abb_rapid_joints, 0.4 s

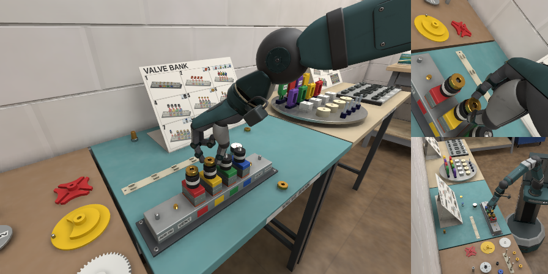R joints 42 19 91 33 0, 523 -392 120, 0 0 -100, 75 -66 0, 8, tips 9 31 125, 19 63 126, 6 45 70. Torso joints 472. Base. Camera 600 -55 360, -17 -86 -47, -98 21 -2
MoveAbsJ [41.7,19.0,91.0,32.8,0.0], vmax, fine, tool0;
g_MoveTo 7.7;
Set_thumb [9.5,31.4,125.0];
Set_index [19.2,63.3,125.7];
Set_middle [6.2,44.8,70.3];
Set_torso [472.0];
Set_base [0.0,0.0,0.0];

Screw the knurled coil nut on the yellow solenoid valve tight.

MoveAbsJ [41.7,19.0,91.0,32.9,0.0], vmax, fine, tool0;
g_MoveTo 13.0;
Set_thumb [14.9,26.7,125.2];
Set_index [14.5,68.1,125.7];
Set_middle [6.2,44.8,69.5];
